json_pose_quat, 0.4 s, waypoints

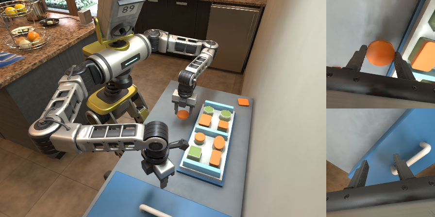R 487 -294 165, 0 0 -100, 95 -31 0, 55. L 351 80 86, 0 -1 -100, 95 30 -1, 59. Base. Camera 698 -541 767, -44 59 -68, 80 60 0
{"right": {"position": [0.487, -0.294, 0.165], "rotation": [0.001, 0.810, 0.587, -0.001], "gripper": 0.055}, "left": {"position": [0.351, 0.080, 0.086], "rotation": [0.000, -0.593, -0.805, 0.004], "gripper": 0.059}, "base": [0.000, 0.000, 0.000]}

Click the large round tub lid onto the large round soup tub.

{"right": {"rotation": [0.001, 0.810, 0.587, -0.002]}, "left": {"position": [0.471, 0.182, 0.111], "rotation": [-0.002, -0.602, -0.798, 0.000], "gripper": 0.049}}
